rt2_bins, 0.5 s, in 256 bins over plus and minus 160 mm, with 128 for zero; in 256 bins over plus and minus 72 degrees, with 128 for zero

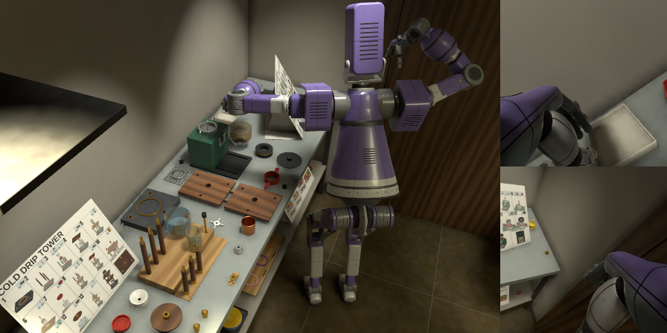R 422 -251 401, 0 0 -100, 99 16 0, 96, tips 15 -12 123, 21 106 124, 4 106 125, -12 107 122. L 533 505 94, 10 17 -98, -46 -86 -20, 21, tips 15 -29 124, 24 -65 126, 6 -64 125, -10 -40 67. Base. Camera -1406 555 1313, 77 -6 -64, -7 -100 1

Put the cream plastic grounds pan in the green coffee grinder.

0 128 128 128 128 128 128 0 128 128 128 128 128 128 128 128 128 128 128 128 138 116 94 138 123 127 200 128 128 128 128 128 128 128 128 128 128 128 128 128 128 128
